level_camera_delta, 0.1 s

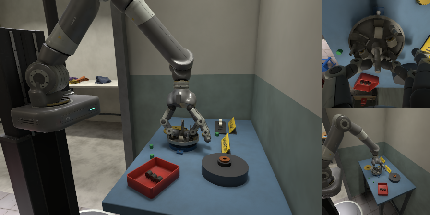R 64 303 709, -4 96 -26, 97 -3 -26, 17, tips 0 -21 158, 30 98 174, 0 20 160, -30 98 174. Base. Camera 361, -1 26 97, 100 4 0

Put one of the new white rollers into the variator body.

R501484500500500500502t500499500i500501500m500501500r500501500 B500500500
